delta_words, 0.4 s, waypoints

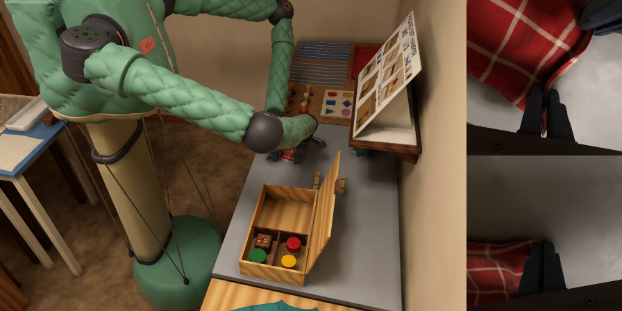R 166 1115 1233, -18 98 10, -17 7 -98, 3. L 76 1116 1261, 0 100 4, -1 4 -100, 7. Base. Camera 1129, -6 65 76, 100 10 0

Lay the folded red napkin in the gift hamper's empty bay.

R right 1 up 11 away 1 tipnear 3 tipright 1 open 1 L right 1 up 12 away 2 tipnear 3 tipright 1 close 3 B500500500
